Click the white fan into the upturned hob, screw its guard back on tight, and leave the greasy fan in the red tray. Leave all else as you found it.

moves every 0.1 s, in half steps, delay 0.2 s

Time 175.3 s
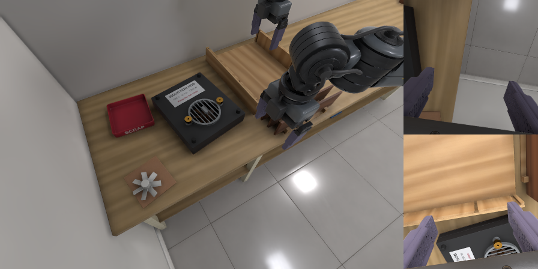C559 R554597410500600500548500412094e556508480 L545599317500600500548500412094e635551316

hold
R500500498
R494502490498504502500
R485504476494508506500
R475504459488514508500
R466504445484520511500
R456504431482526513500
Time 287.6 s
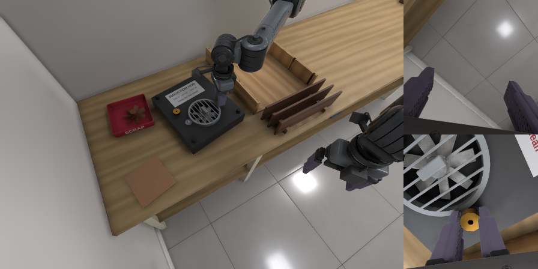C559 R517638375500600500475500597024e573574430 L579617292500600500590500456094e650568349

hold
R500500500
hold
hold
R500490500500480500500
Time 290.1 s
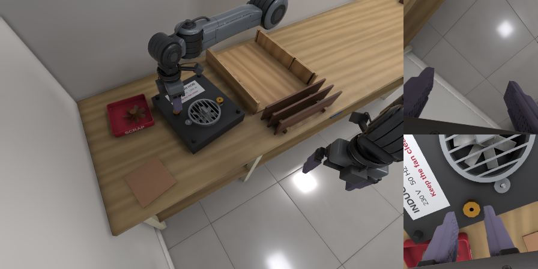C559 R476629363500600500545500411036e551573413 L579617292500600500590500456094e650568349

hold
R500508500
R500518500
R500530500
R502540501
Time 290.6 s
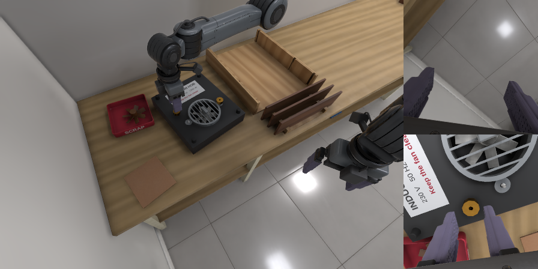C559 R476631363500600500545500411036e551573413 L579617292500600500590500456094e650568349

R502534501
R500522500
R498514499
R498508499
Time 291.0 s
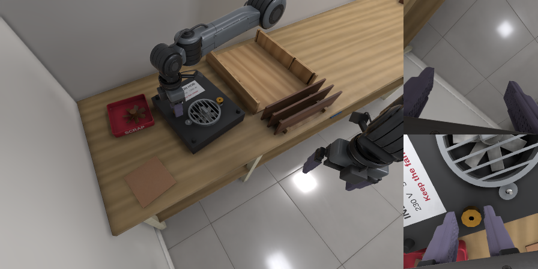C559 R476637363500600500545500411036e550573414 L579617292500600500590500456094e650568349

R500504500
hold
hold
R500500500500500500464
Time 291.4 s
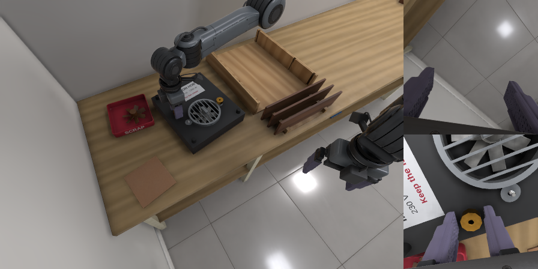C559 R476639363500600500545500411036e550573414 L579617292500600500590500456094e650568349

hold
hold
hold
hold
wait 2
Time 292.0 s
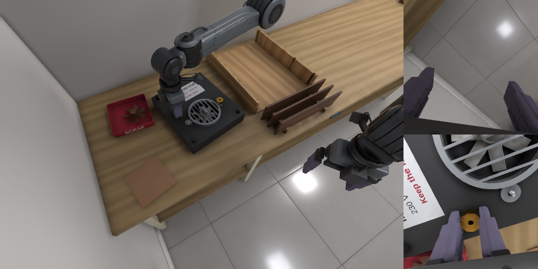C559 R476639363500600500545500411024e550573414 L579617292500600500590500456094e650568349

hold
R500490500500488500500
R500480500500472500500
R500476500500438500500
R501474498500404500500
R500472500500390500500
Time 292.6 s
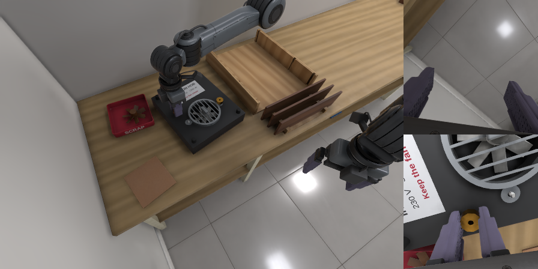C559 R476636363500600500559500419024e550573414 L579617292500600500590500456094e650568349

R501474498501388498500
R505476496501386498500
R508480493500386500500
R512486491498386499500
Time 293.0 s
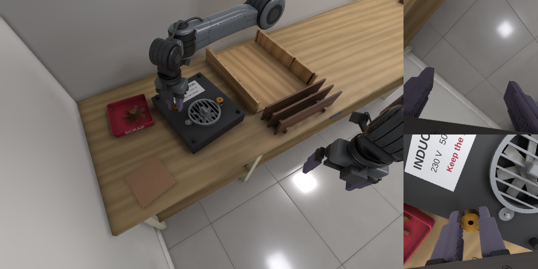C559 R476630363500600500600500500024e548572411 L579617292500600500590500456094e650568349

R514490488501386498500e486492469
R518494483500386500500e488492473
R519498482500388500500e499496484
R522500481500388500500e509500492
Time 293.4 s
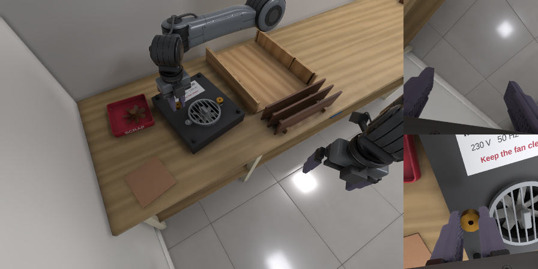C559 R479627360500600500572500569024e546571406 L579617292500600500590500456094e650568349

R523500483500386500500e512502494
R523500483500386500500e514500495
R522500481500390500500e511500496
R517500485500410500500e508500496
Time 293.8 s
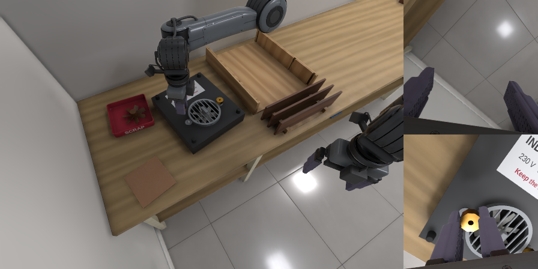C559 R484627357500600500494500600024e549571404 L579617292500600500590500456094e650568349

R511500488500434500500e508500499
R506500495500464500500e504500501
Re503500500
hold
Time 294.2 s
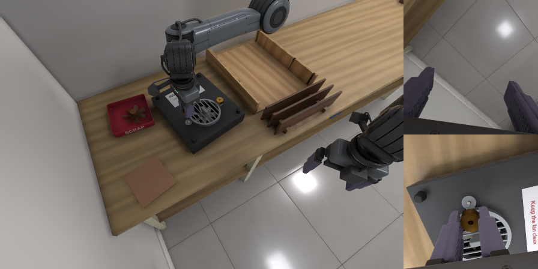C559 R487627354500600500437500578024e550571404 L579617292500600500590500456094e650568349

hold
R500514497
R500530497
R499536502
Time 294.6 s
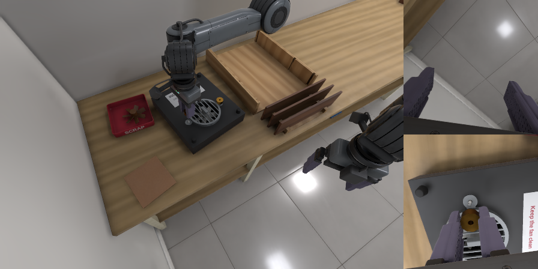C559 R487628353500600500437500578024e549571405 L579617292500600500590500456094e650568349

R502534501
R501530498
R500524500
hold
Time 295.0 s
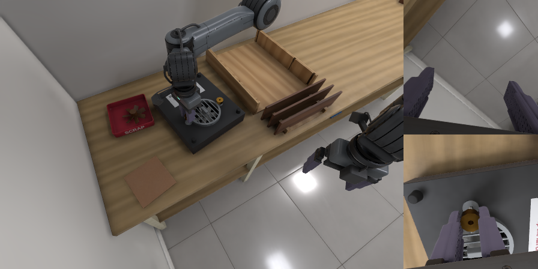C559 R487636353500600500437500578024e543571412 L579617292500600500590500456094e650568349

R500504500
hold
hold
R502502501500550500500
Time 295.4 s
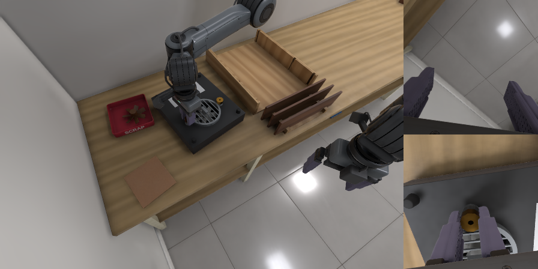C559 R487637353500600500437500578024e542571413 L579617292500600500590500456094e650568349

R502502501500598500500
R502502501500616500500
R502502501500620500500
R500502500500620500500
